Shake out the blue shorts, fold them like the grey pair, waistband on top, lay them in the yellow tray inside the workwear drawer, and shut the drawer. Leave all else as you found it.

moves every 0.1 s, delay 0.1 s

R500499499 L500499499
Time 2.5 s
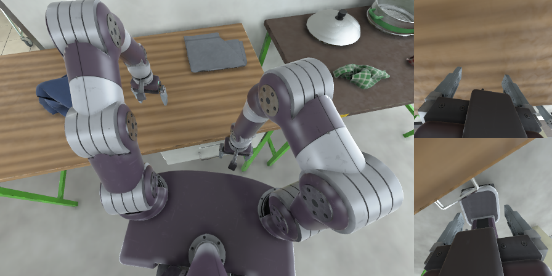C565 R527683316500600500599500488094e534559297 L444662368500600499599500487094e449551323 E507564

E510492
E533472
E560450
L501499499 E573439
E564447
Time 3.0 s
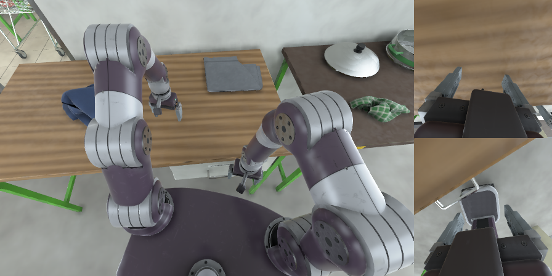C556 R542686306500600500595500469094e545562287 L470665373500600499595499469094e467554328 E518555

hold
hold
hold
hold
hold
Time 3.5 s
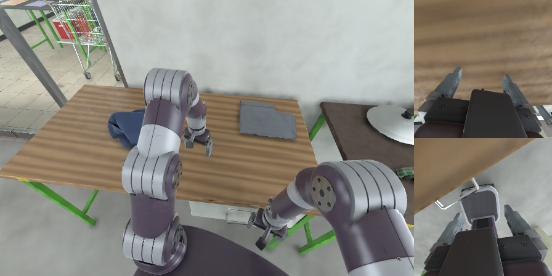C549 R552688298500600500590500456094e553564278 L490667374500600499590499456094e481557330 E526549

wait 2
E493500
E471502
E439505
E408508
E392509
E396509
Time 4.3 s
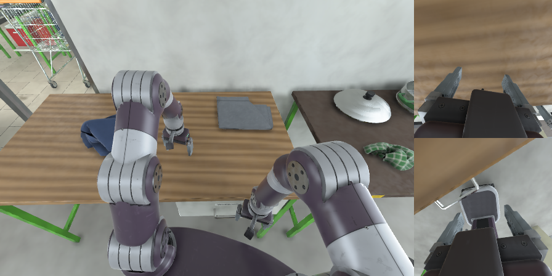C550 R537688307500600500597500475094e542564288 L462667370500600499597499475094e461556324 E514550

E420507
hold
hold
hold
hold
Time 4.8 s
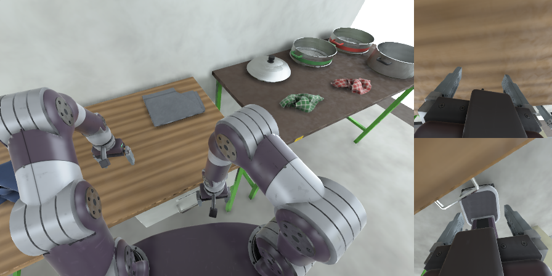C552 R505687316500600500599500514094e516563301 L411666345501600500599499514094e428556303 E492552

hold
hold
hold
R505485500 L498494497
R509470501 L496490494
R512463501 L495487491
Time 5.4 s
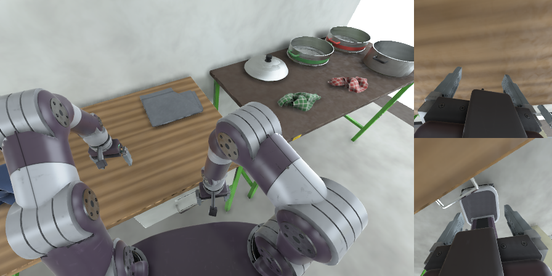C552 R506681316500600500599500515094e519558297 L409664344501600500599499514094e427554301 E491552

R514462501 L495486490
R516463502e520472484 L495485491e500496494
R518464502e518472487 L494485492e500497495
R521467503 L494485491
R523469503 L494485490
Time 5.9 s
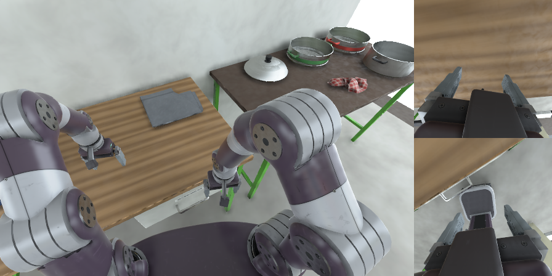C552 R513665318499600501599501515094e528547290 L406658340501600499599499514094e427552297 E491552

R525472504 L494484489
R526473506 L493484490
R529475510 L493484491
R531475513 L493484490
R533476515 L493484490500500501500
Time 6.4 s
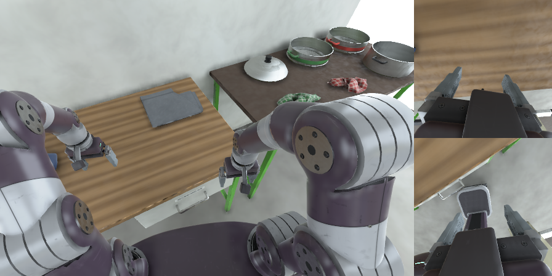C552 R527651322499600501599501515094e538540280 L402650335501600500599499514094e427547290 E491552

R535478517 L493484489
R536480519 L494484490
R537482521 L494485491
R538484523500500499500 L493485491
R539487523 L493485491
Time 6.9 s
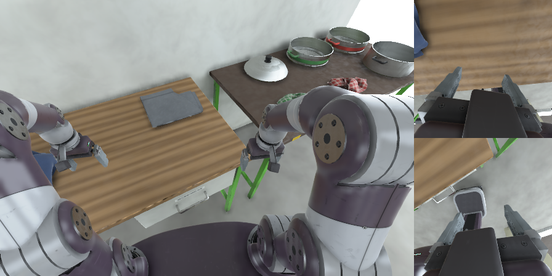C552 R547639333499600500599501515094e543538280 L398642330500600500599500514094e428543283 E491552

R539489523 L494486491
R539491523 L495487491
R538494523 L495487492
R534496521 L495488493
R522498513 L497493495
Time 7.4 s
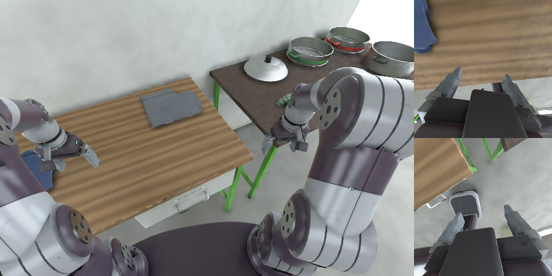C552 R565635344499600500599501515094e548539288 L395635326500600500599500514094e429541279 E491552

R509499504
R502499500
hold
hold
hold
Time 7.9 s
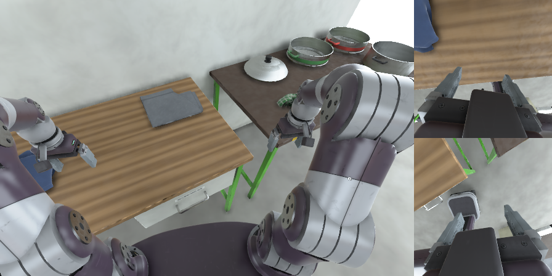C552 R568635346500600500599500515094e550540291 L394635326500600500599500514094e429540278 E491552

hold
L501498499
hold
L500499498
hold
R500499499
B500502501
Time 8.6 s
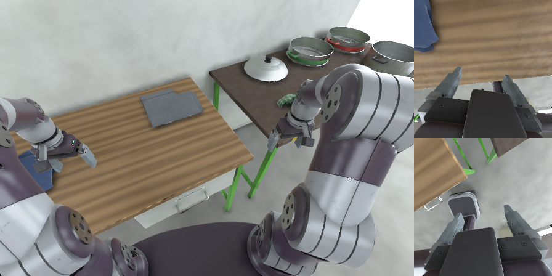C552 R568635346500600500599500515094e550540291 L394634325500600500599500514094e429540278 E491552

B499508503
B498517507
B498526511
B497535514
B496543517
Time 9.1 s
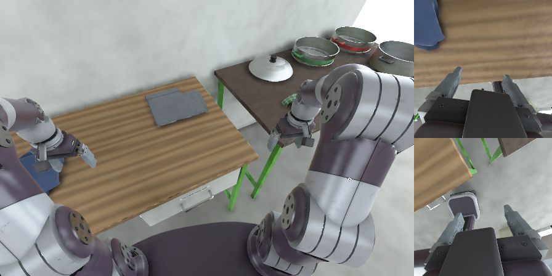C552 R568635346500600500599500515094e546540290 L394634325500600500599500514094e426540277 E491552

B495550520
B494556523
B493562525
B493566527
B493569528
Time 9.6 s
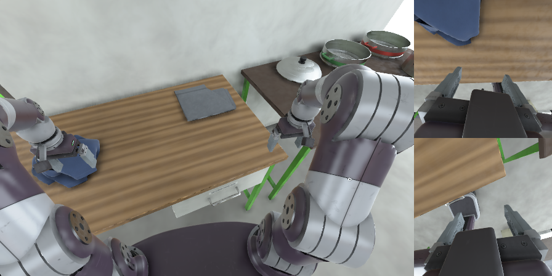C552 R568635346500600500599500515094e545540290 L394634325500600500599500514094e425540276 E491552

B492571529
B492571529
B492571528
B493569528
B493566527
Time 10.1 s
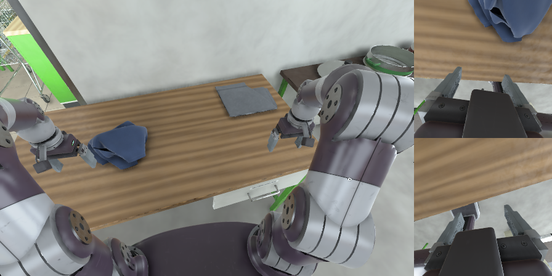C552 R568635346500600500599500515094e550540291 L394634325500600500599500514094e430540278 E491552

L501499500 B493561525
B494556523
B495550520
B496543517
B497535514
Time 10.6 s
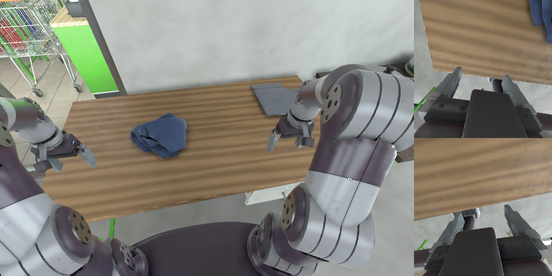C552 R569635346500600500599500515094e551540291 L395634326500600500599500514094e430540278 E491552

B498526511
B498517507
B499508503
hold
hold
